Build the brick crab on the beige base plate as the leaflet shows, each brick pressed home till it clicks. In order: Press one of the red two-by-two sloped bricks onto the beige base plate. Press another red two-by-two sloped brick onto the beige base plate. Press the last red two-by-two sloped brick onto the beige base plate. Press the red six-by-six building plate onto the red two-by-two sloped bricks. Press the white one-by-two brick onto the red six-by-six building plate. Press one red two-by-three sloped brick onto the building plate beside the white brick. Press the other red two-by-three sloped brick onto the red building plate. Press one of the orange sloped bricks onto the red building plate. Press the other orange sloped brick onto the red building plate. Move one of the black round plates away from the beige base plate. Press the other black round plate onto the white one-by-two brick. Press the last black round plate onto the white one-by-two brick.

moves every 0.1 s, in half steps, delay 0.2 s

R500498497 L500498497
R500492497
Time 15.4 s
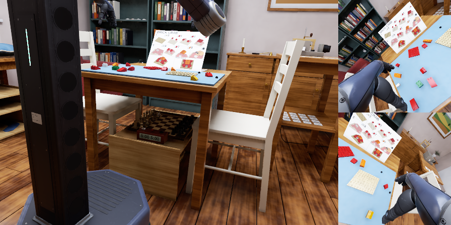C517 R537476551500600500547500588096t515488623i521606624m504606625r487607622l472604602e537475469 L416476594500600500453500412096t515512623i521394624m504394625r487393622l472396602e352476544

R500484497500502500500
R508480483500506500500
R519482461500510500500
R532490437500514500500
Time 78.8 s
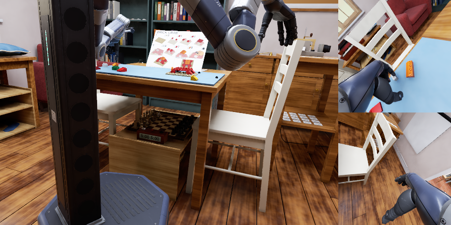C517 R592490460500600500591500542096t515488623i521606624m504606625r487607622l472604602e545497403 L413525625501600500581499441032t515486624i515421625m506456574r490460566l478461560e412507541

L483518504500488500500
L496512499
hold
hold
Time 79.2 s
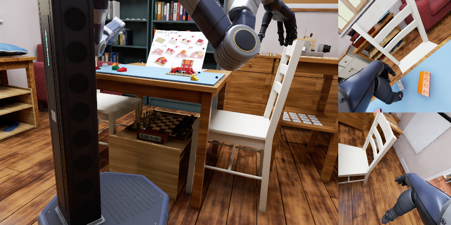C517 R592490460500600500591500542096t515488623i521606624m504606625r487607622l472604602e545497403 L403528628501600499591499459032t515486624i515421625m506456574r490460566l478461560e411505545

hold
L500510497501500501500t500495500i500504500
L501524496t500494500i500505500
L500528494
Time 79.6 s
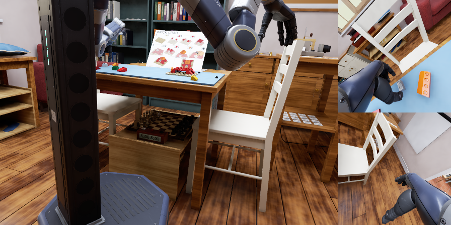C517 R592490460500600500591500542096t515488623i521606624m504606625r487607622l472604602e545497403 L402530628500600500591500459031t515485624i515422625m506456574r490460566l478461560e411505544

L500524497t500495500i500504500
L500514497t500496500i500504500
Lt500496500i500504500
Lt500496500i500504500
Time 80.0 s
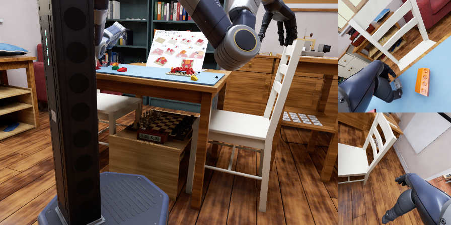C517 R592490460500600500591500542096t515488623i521606624m504606625r487607622l472604602e545497403 L403535627500600500591500459023t515479624i515427625m506456574r490460566l478461560e412507542

L499498499t500496500i500504500
Lt500496500i500504500
Lt499500500i499500500
Lt501484496i502515496m500500498r500500499l501500499
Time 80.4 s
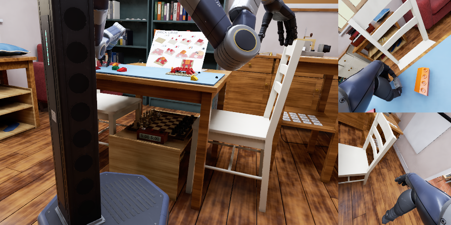C517 R592490460500600500591500542096t515488623i521606624m504606625r487607622l472604602e545497403 L403535627500600500591500459017t515475625i516431625m506456574r490460566l478461560e412507542

Lt503468488i505530488m500500497r500500497l501500497
Lt505457480i507540480m500500497
Lt505459480m500500497r500500497l501500497
Lt511462481i494538479m500500497r500500497l501500497
Lt517462481m500500497
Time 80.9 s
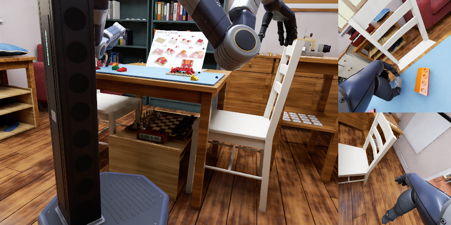C517 R592490460500600500591500542096t515488623i521606624m504606625r487607622l472604602e545497403 L403535627500600500591500459010t508470623i524434625m506456571r490460563l479461557e412507542

Li505539480m500500497r500500497l500500498
Lm500500497r500499497l500500498
L499498499
L499488499500502500500t503460480i507538481m500500497r500499498l500499498
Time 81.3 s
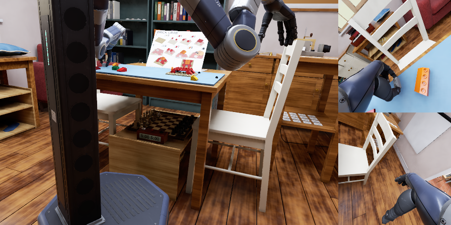C517 R592490460500600500591500542096t515488623i521606624m504606625r487607622l472604602e545497403 L403535627500600500591500459013t515472624i516433625m506456568r490460560l479461555e412507542

L501476499500506500500
L515460492500518500500t499461481m500499497r500499498
L532452486500534500500
L560462473500550500500t498461481r499499499l500499499e496516472
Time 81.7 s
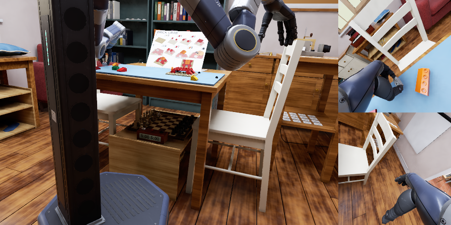C517 R592490460500600500591500542096t515488623i521606624m504606625r487607622l472604602e545497403 L403533627500600500590500457012t522472624i515433625m506456565r490459558l479460552e412507542

L582480463500562500500e501522457
L596490460500568500500e509524451
L600492458500570500500t499461481i508539480r500498499l500499499e510522456
L600492458499570499500
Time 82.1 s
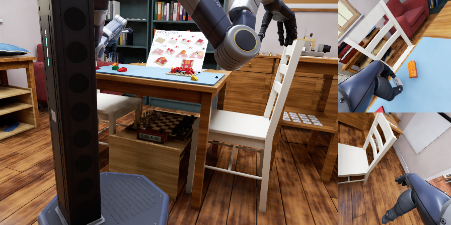C517 R592490460500600500591500542096t515488623i521606624m504606625r487607622l472604602e545497403 L415525622499600500570501428013t521472624i515433625m506455563r490458556l478459551e412510536

L598492460499570499500
L600492458501572499500
L600494458501572499500
L598494457499570499500
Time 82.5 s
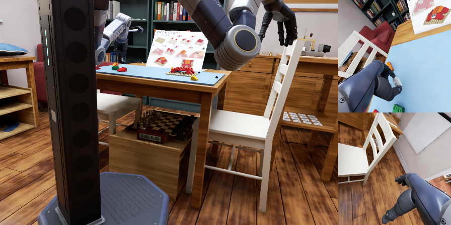C517 R592490460500600500591500542096t515488623i521606624m504606625r487607622l472604602e545497403 L440523612499600501517501401013t518471624i515432625m506455563r490457556l478458551e415514526

L600492458499570499500t501462482e495496509
L598492460499570499500e491492519
L596492460500572500500e494488530
L598494460500572500500e496486540
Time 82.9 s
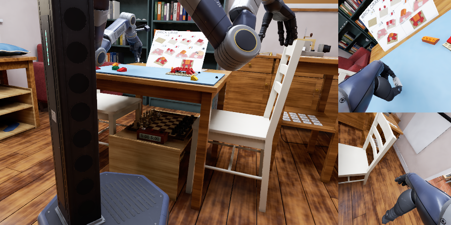C517 R592490460500600500591500542096t515488623i521606624m504606625r487607622l472604602e545497403 L460522604500600501470501405013t518471624i515432625m506455563r490457556l478458550e415515526

L598494460499570499500e500480551
L598492460499570499500e505474561
L598492460499570499500t502462481
L598492460499570499500
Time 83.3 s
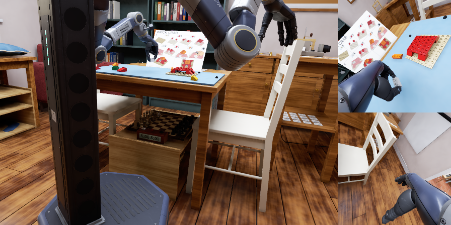C517 R592491460500600500591500542096t515488623i521606624m504606625r487607622l472604602e545497403 L481521596500600501425501434013t516471624i515432625m506455563r490457556l478458550e414511535

L598492460499570499500
L597492461500570500500
L593494463500566500500
L578506471500554497500
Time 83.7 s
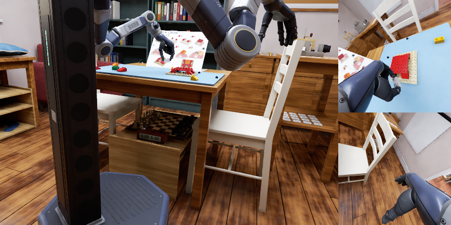C517 R592490460500600500591500542096t515488623i521606624m504606625r487607622l472604602e545497403 L506519586500600500401500488013t513472623i515432625m506455563r490457556l478458550e422501553

L558520477500540497500
L530526487499522499500
L508524497500510500500e506496503
L499514501
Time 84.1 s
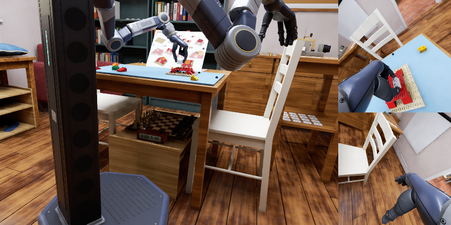C517 R592491460500600500591500542096t515488623i521606624m504606625r487607622l472604602e545497403 L521521580500600501403500523013t512472623i515432625m506455563r490457556l478458550e431497559

hold
hold
Lt508461482
L499500499
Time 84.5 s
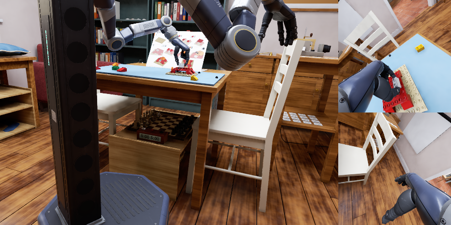C517 R592490460500600500591500542096t515488623i521606624m504606625r487607622l472604602e545497403 L522524580500600501404500528013t512472623i515432625m506455563r490457556l478458550e431496559

L497504497500498500500
L497508494500496500500
L497510494499496499500
L497508497
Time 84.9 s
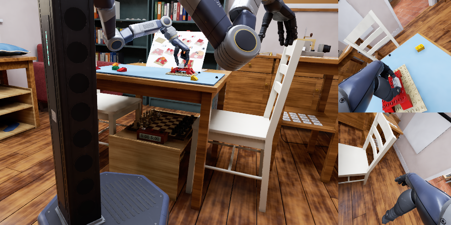C517 R592491460500600500591500542096t515488623i521606624m504606625r487607622l472604602e545497403 L522525579500600501404500526013t513472624i515432625m506455563r490457556l478458550e431497559

hold
L499502501
hold
hold
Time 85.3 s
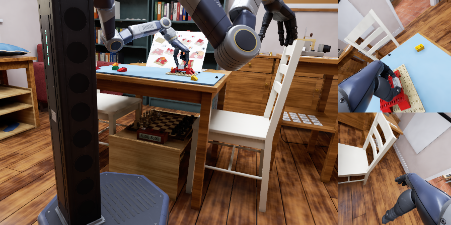C517 R592490459500600500591500542096t515488623i521606624m504606625r487607622l472604602e545497403 L522526579501600500403501525013t513472624i515432625m506455563r490457556l478458550e431498557

L499502501501504501500
L499502504501508501500
L497502503500506500500
hold
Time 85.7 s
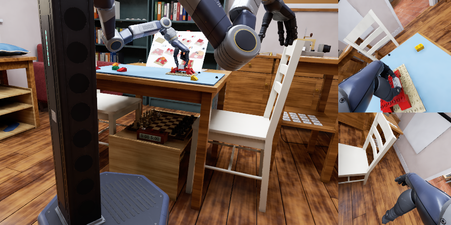C517 R592491460500600500591500542096t515488623i521606624m504606625r487607622l472604602e545497403 L522526579501600501404500527013t514472624i515432625m506455563r490457556l478458550e431498558

L497500500
hold
hold
L499506499
L499510499
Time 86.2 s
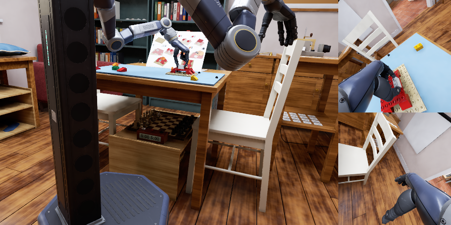C517 R592491460500600500591500542096t515488623i521606624m504606625r487607622l472604602e545497403 L522526580501600500404501529013t514472624i515432625m506455563r490457556l478458550e431497558

L497514500
L499516501
L499516499
L499518499
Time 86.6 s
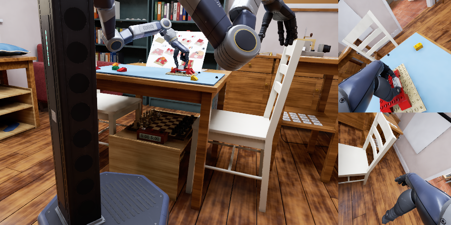C517 R592490459500600500591500542096t515488623i521606624m504606625r487607622l472604602e545497403 L522527580501600500404501529013t514472624i515432625m506455563r490457556l478458550e431498558

hold
hold
L497508500t503478493i504521493
L497502500t500499500i500501500
L497500500t500502500i500499500
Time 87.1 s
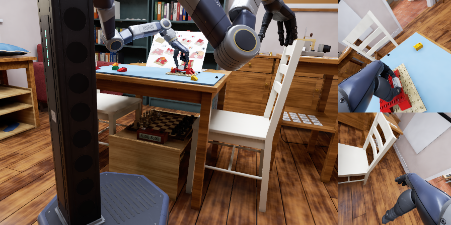C517 R592491459500600500591500542096t515488623i521606624m504606625r487607622l472604602e545497403 L522528580502600501404501529013t514472624i515433624m506455563r490457556l478458550e431498557

L499494499t500503500i499498500
L499478499t500503500i500497500
L499462499t500510500i499492500m500501503r500501502l500501501
L496462499500496500500t501513500i500488500m500500506r500504504l501502505
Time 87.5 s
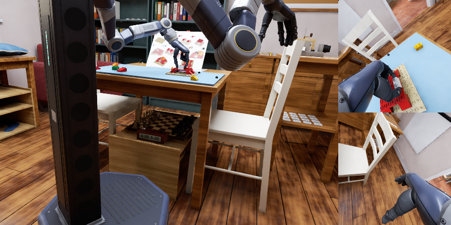C517 R592491460500600500591500542096t515488623i521606624m504606625r487607622l472604602e545497403 L522527580501600500404500529018t514475624i515430625m506455563r490457556l478458550e431497558

L489472501500488500500t501510500i500492500m500500506r500501505l500501504
L469482502500476500500i500497500m500500506r500503505l501502504
L448490501500464500500m500501505r500500506l501501504e455524473
L429496504500450500500m500501505l501501504e444538455
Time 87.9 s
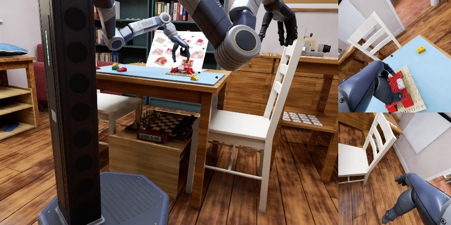C517 R592491460500600500591500542096t515488623i521606624m504606625r487607622l472604602e545497403 L519519580501600500402500520035t515487624i515419625m506456569r490459561l478460555e429497558

L415500504499440499500t500499500e447548433
L410504505499436499500r500500502l500500502e455552419
L408504506500434500500
L405506506501432501500
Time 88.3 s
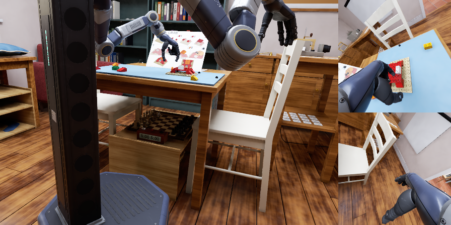C517 R592490460500600500591500542096t515488623i521606624m504606625r487607622l472604602e545497403 L502519581502600500403502477034t515487624i515420625m506457574r490459565l479461559e418507544

L405506506501432501500
L407506505499432501500
L407506505499432501500
L405506506501432501500
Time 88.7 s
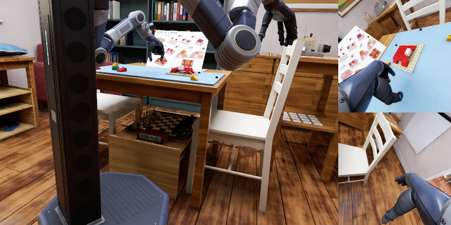C517 R592490460500600500591500542096t515488623i521606624m504606625r487607622l472604602e545497403 L484520582502600501423502437033t515487624i515420625m506457574r490460566l479461560e416515527

L405506506500432503500
L405506506499432501500
L404506508500432503500
L405506506500434503500
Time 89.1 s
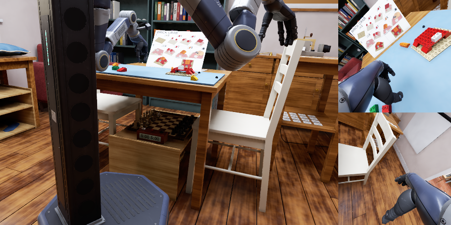C517 R592490459500600500591500542096t515488623i521606624m504606625r487607622l472604602e545497403 L464521584502600502464502407033t515487624i515420625m506457574r490460566l479461560e424519507

L405506506500434503500
L404506508501432501500
L405506506501432501500
L405508506499432501500
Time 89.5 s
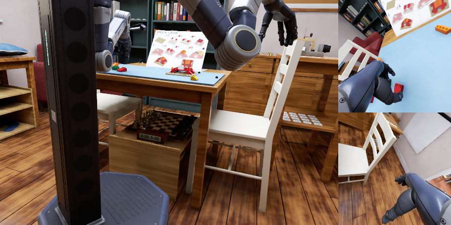C517 R592491460500600500591500542096t515488623i521606624m504606625r487607622l472604602e545497403 L443522585500600503515503401033t515487624i515420625m506457574r490460566l479461560e430519499

L404506508499432501500
L406506509500432503500
L407506508500432503500
L408504506500434500500
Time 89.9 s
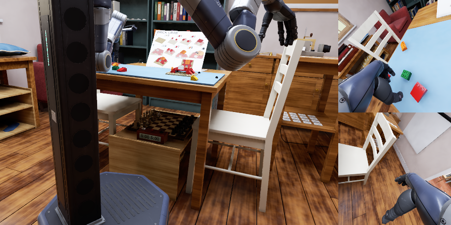C517 R592491460500600500591500542096t515488623i521606624m504606625r487607622l472604602e545497403 L422523586499600502562503422033t515487624i515420625m506457574r490460566l479461560e428519501

L411504506500438500500
L424508507500446503500
L439514505500456503500
L465520500500472500500
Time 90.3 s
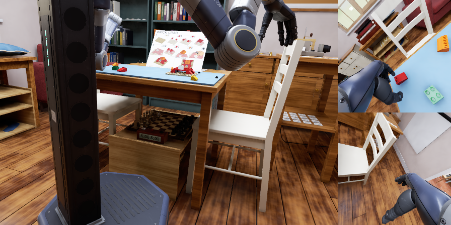C517 R592490460500600500591500542096t515488623i521606624m504606625r487607622l472604602e545497403 L403525588497600501592503460033t515487624i515420625m506457574r490460566l479461560e422518511

L484520499500486500500
L496512499499494501500
hold
hold
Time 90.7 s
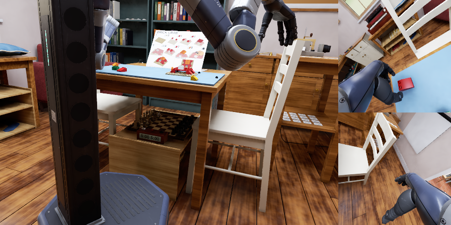C517 R592490460500600500591500542096t515488623i521606624m504606625r487607622l472604602e545497403 L396529588497600501597504478033t515487624i515420625m506457574r490460566l479461560e420518514

hold
L499512501t500495500i500505500
L499524501503500500500
L500530500
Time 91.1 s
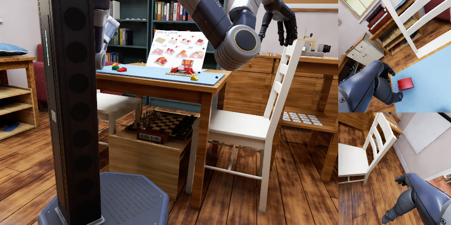C517 R592490460500600500591500542096t515488623i521606624m504606625r487607622l472604602e545497403 L397529588496600500597504478033t515486624i515420625m506457574r490460566l479461560e420518514

L500526500t500496500i500504500
L499514499i500504500
L499504499t500497500
Lt500497500i500504500
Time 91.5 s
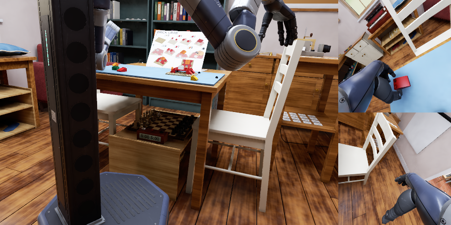C517 R592490460500600500591500542096t515488623i521606624m504606625r487607622l472604602e545497403 L397535589496600501597504478024t515480624i515426625m506457574r490460566l479461560e422518511

Lt500497500
Lt500497500i500504500
Lt500497500i500504500
Lt500496500
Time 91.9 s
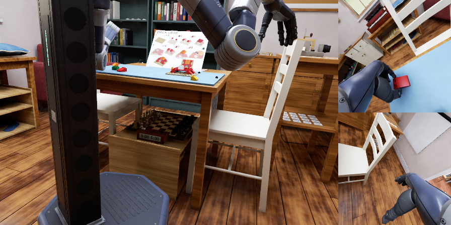C517 R592490460500600500591500542096t515488623i521606624m504606625r487607622l472604602e545497403 L397535589496600501597504478019t515477624i515430625m506457574r490460566l479461560e422519511

Lt500501500i500499500
Lt501485496i502515496m500500499r500500498l500500499
Lt503470489i505530488m500500497r500500497l501500497
Lt505458481i507540480
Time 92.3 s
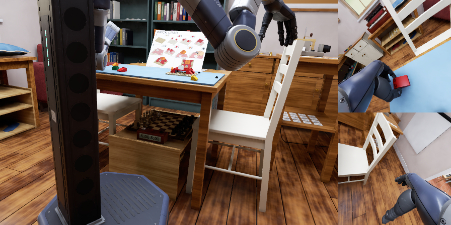C517 R592490460500600500591500542096t515488623i521606624m504606625r487607622l472604602e545497403 L397535589496600501597504478018t515477624i515431625m506457574r490460566l479461560e422519511

Lt504460482m500500497r500500497l501499497
Lt505460482i508539480m500500497r500500497l501500497
Lm500500497
L499498499500502500500m500500497r500500497l500500498
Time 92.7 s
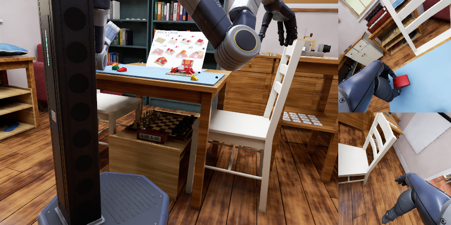C517 R592490460500600500591500542096t515488623i521606624m504606625r487607622l472604602e545497403 L397535589496600501597504478013t515473623i516433625m506457571r490460563l479461556e422519511

L499490499500504500500m500500497l500500498
L501478499500506500500
L514466499500518500500m500500497r500499497l500499498
L534460498499534499500
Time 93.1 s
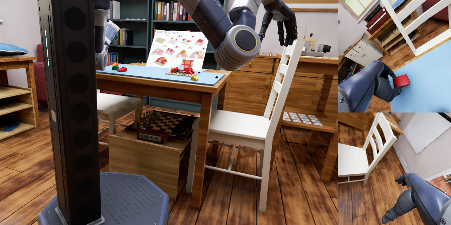C517 R592490460500600500591500542096t515488623i521606624m504606625r487607622l472604602e545497403 L397534589496600501597504476013t516473624i515433624m507457567r490460559l479461553e422519511

L556468497499548499500
L573480496500558500500t504460482m500499498r499499499l500499499
L585488496500564500500
L589490494501566499500
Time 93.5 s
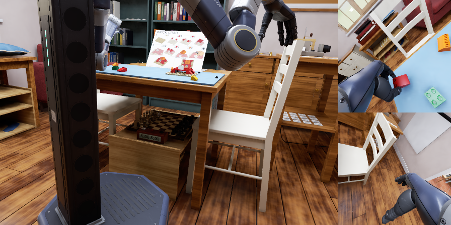C517 R592490460500600500591500542096t515488623i521606624m504606625r487607622l472604602e545497403 L408526588497600502583504444013t516473624i515433624m507456564r490459557l479459552e425519507

L588492496501568499500i508540480m500499499r500498499l500499500
L588492496500568500500
L589490497500566500500
L588490498500566497500
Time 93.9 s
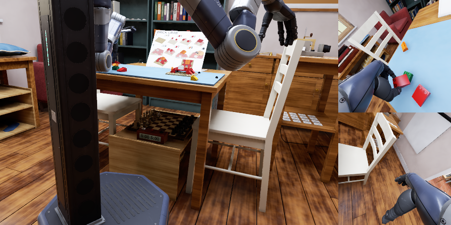C517 R592491460500600500591500542096t515488623i521606624m504606625r487607622l472604602e545497403 L426524588498600504551504414014t516473624i515433625m507455563r490458556l478458551e429519501

L586490497500568497500
L586490497501568499500
L586490497500566500500
L588490496499566499500
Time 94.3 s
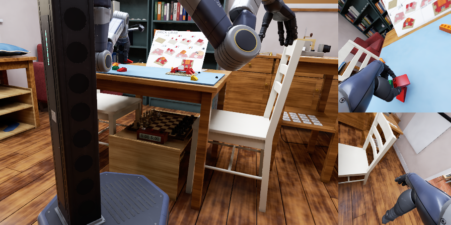C517 R592491460500600500591500542096t515488623i521606624m504606625r487607622l472604602e545497403 L446522587500600504502504400014t516473624i515433625m507455562r490457556l478458551e429519499

L586490497500568497500t503461482
L586492497500568497500e465492566
L588490498499566499500
L585490498499566499500
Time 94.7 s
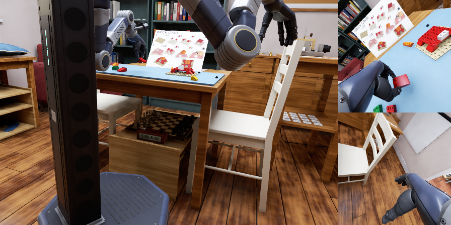C517 R592491460500600500591500542096t515488623i521606624m504606625r487607622l472604602e545497403 L468520587503600503447504415014t516473624i515433625m507455562r490457556l478458551e423518512

L588490496499568499500
L588490498500566497500
L588490498500566497500
L588490498499566499500
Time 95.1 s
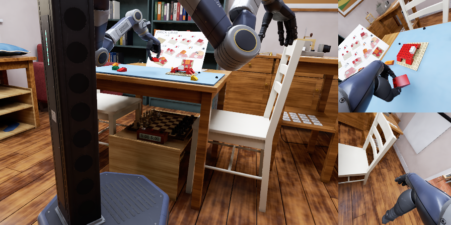C517 R592491460500600500591500542096t515488623i521606624m504606625r487607622l472604602e545497403 L487518586503600501413504451014t515473624i515433625m507455562r490457556l478458551e418513532

L585490498500564500500
L582490499500562497500
L574500499500552497500
L559510500500538497500
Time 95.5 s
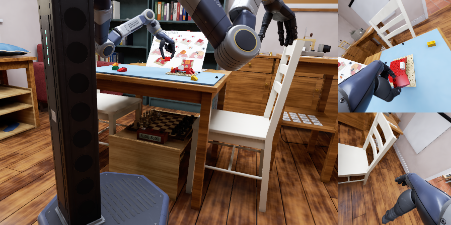C517 R592490460500600500591500542096t515488623i521606624m504606625r487607622l472604602e545497403 L504516586503600500400503493014t515473624i515433625m507455562r490457556l478458551e421505547

L533518500500522500500
L510518501500510500500
L500512500
hold
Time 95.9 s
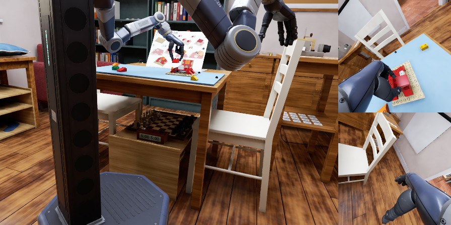C517 R592491460500600500591500542096t515488623i521606624m504606625r487607622l472604602e545497403 L515519586503600498402503518014t515473624i515433625m507455562r490457556l478458551e429499557

hold
hold
L497502500501504499500
L497506503501508499500
L497512503e497494506
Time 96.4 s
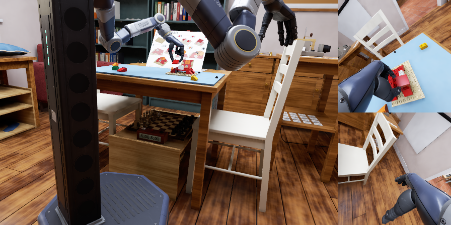C517 R592490460500600500591500542096t515488623i521606624m504606625r487607622l472604602e545497403 L515520586504600498402504519014t515473624i515433625m507455562r490457556l478458551e429499556

L499518499
L500518497
L501518499
L501514499
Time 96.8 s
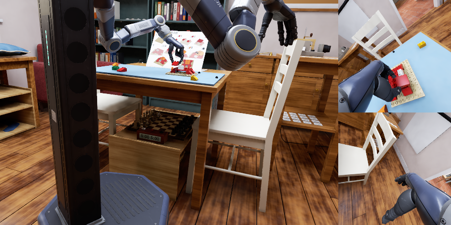C517 R592490460500600500591500542096t515488623i521606624m504606625r487607622l472604602e545497403 L515523586504600499403504522014t515473624i515433625m507455562r490457556l478458551e428499556

L499510499
L499504499
hold
hold
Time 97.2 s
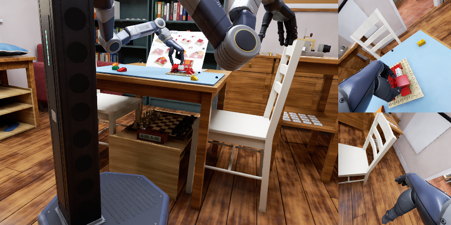C517 R592491460500600500591500542096t515488623i521606624m504606625r487607622l472604602e545497403 L515526586504600499403504522014t515473624i515433625m507455562r490457556l478458551e428500555

L499506499503500500500
L499512499507500498500
L497518497507500498500
L498522496504500498500
